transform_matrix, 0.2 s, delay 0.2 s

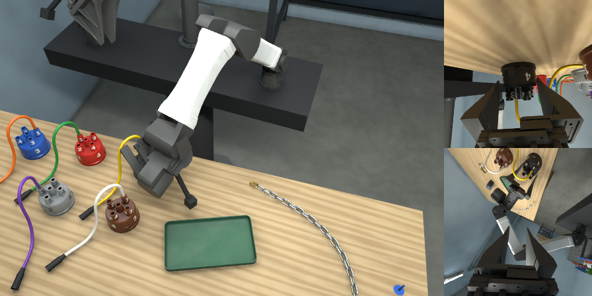R 351 -18 316, 34 73 -59, -91 9 -41, 34. L 450 99 37, -31 -73 -61, 92 -39 0, 75. Camera 907 447 783, -60 -21 -78, -34 94 1
right matrix: 0.246 -0.907 0.342 0.351 -0.674 0.093 0.733 -0.018 -0.697 -0.411 -0.588 0.316; gripper: 0.034
left matrix: 0.237 0.921 -0.308 0.450 0.565 -0.388 -0.728 0.099 -0.790 -0.001 -0.613 0.037; gripper: 0.075

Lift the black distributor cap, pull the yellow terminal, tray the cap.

right matrix: 0.246 -0.907 0.342 0.351 -0.674 0.093 0.733 -0.018 -0.697 -0.410 -0.589 0.316
left matrix: 0.240 0.917 -0.318 0.440 0.563 -0.398 -0.724 0.082 -0.791 -0.006 -0.612 0.021
